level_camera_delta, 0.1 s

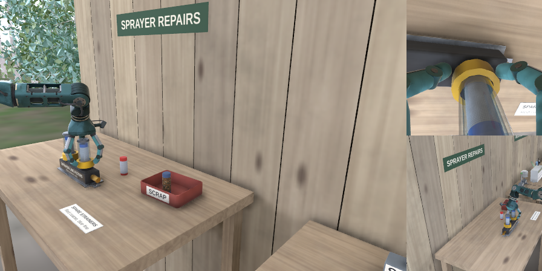R -419 375 979, 7 99 -13, 43 -15 -89, 61, tips 0 -40 152, 33 19 151, -33 19 152. Base. Camera 452, 1 27 96, 100 -2 0

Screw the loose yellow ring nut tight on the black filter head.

R500499500500442500501t500500500i501501501m499501500 B500500500
